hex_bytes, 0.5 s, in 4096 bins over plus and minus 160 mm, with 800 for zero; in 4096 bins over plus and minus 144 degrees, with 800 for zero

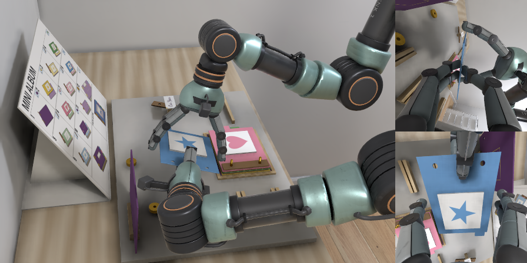R -1 609 777, -23 95 -22, -97 -25 -4, 126, tips 0 -75 145, 12 74 147, -12 74 147. L -2 601 718, 1 30 95, 18 -94 29, 0, tips 0 6 145, 12 -6 146, -12 -7 146. Base. Camera 1554, 2 59 81, 100 -3 0

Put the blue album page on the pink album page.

80080080080080080034B8008AA801800761802800763801800800800800800800FFF800800800800800800800800800800800800
